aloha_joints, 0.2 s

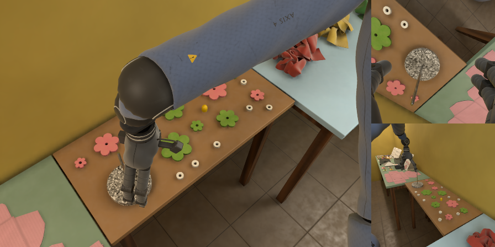R joints -2 124 9 128 -70 27 53, 520 -508 224, 5 -1 -100, 10 100 -1, 134, tips 0 -79 177, 15 77 178, -15 77 178. Torso joints 546. Base. Camera 378 -192 893, 8 -57 -82, -99 -13 0
[-0.039, 2.167, 0.163, 2.240, -1.222, 0.473, 0.927, 0.88, 0.000, -0.079, 0.177, 0.015, 0.077, 0.178, -0.015, 0.077, 0.178, 0.546, 0.000, 0.000, 0.000]

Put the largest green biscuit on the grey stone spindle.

[0.073, 2.137, 0.001, 2.258, -1.189, 0.344, 1.005, 0.78, 0.000, -0.073, 0.177, 0.015, 0.066, 0.178, -0.015, 0.066, 0.178, 0.547, 0.000, 0.000, 0.001]
